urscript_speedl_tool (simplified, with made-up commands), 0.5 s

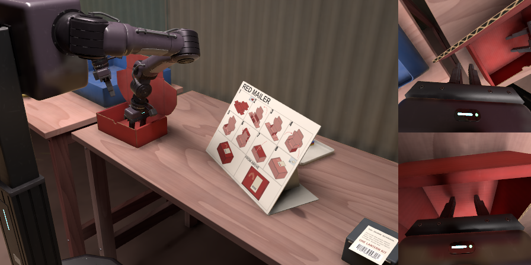R -252 707 1409, -16 98 14, -65 0 -76, 44. L -378 600 1575, 26 96 0, 22 -6 -97, 19. Base. Camera 724, 0 45 89, 100 -1 0

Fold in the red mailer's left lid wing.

right: speedl(in_tool([0.000, 0.000, 0.000, 0.00, 0.00, 0.00]), a=5)
right: rq_move(152)
left: speedl(in_tool([0.000, -0.062, -0.033, -0.25, -0.06, 0.67]), a=5)
left: rq_move(212)
set_base([0.000, 0.000, 0.000])
